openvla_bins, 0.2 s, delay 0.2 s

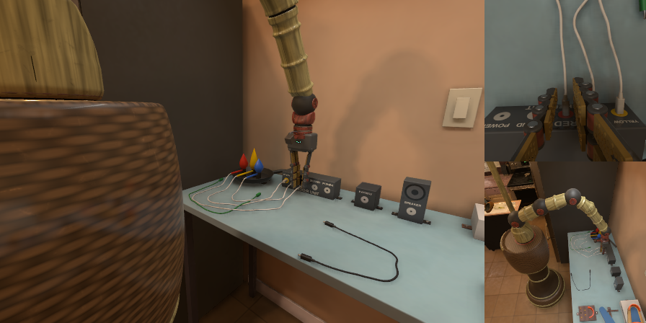R 211 74 828, 1 97 24, -74 -16 65, 21. Base. Camera 322, 0 -97 -24

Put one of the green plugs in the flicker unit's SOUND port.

101 127 123 128 119 126 41 128 128 128
